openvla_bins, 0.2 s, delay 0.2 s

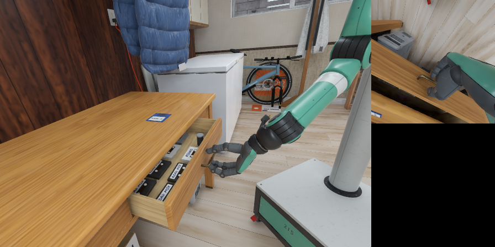R 99 126 652, -90 4 44, 21 91 35, 32, tips 22 32 153, 30 85 155, 6 84 155. Camera 434, -9 -91 -41

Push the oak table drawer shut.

100 125 141 128 128 128 72 128 128 128 128 128 128 128 128 128
